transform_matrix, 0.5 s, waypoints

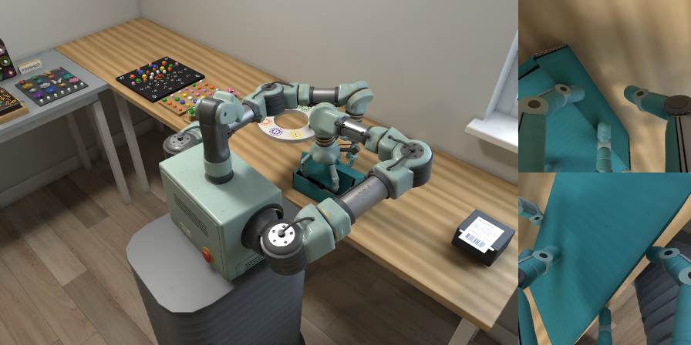R 426 16 111, 16 2 -99, -97 -16 -16, 111, tips 0 -64 146, 54 31 147, -54 32 147. L 563 63 70, -17 -3 -98, 97 16 -17, 54, tips 0 35 146, 30 -18 147, -30 -18 146. Base. Camera -368 -667 1032, 46 59 -66, 78 -63 -3
right matrix: 0.158 -0.974 0.159 0.426 -0.987 -0.157 0.022 0.016 0.003 -0.161 -0.987 0.111; gripper: 0.111; thumb: 0.000 -0.064 0.146; index: 0.054 0.031 0.147; middle: -0.054 0.032 0.147
left matrix: -0.163 0.972 -0.172 0.563 0.987 0.161 -0.027 0.063 0.001 -0.174 -0.985 0.070; gripper: 0.054; thumb: 0.000 0.035 0.146; index: 0.030 -0.018 0.147; middle: -0.030 -0.018 0.146
base: 0.000 0.000 0.000

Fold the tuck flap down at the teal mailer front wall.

right matrix: 0.161 -0.977 0.140 0.433 -0.987 -0.158 0.031 0.018 -0.008 -0.143 -0.990 0.096; gripper: 0.106; thumb: 0.000 -0.062 0.147; index: 0.054 0.029 0.147; middle: -0.053 0.027 0.147
left matrix: -0.159 0.972 -0.175 0.562 0.987 0.156 -0.029 0.062 0.000 -0.177 -0.984 0.070; gripper: 0.058; thumb: 0.000 0.034 0.147; index: 0.032 -0.019 0.147; middle: -0.032 -0.021 0.147
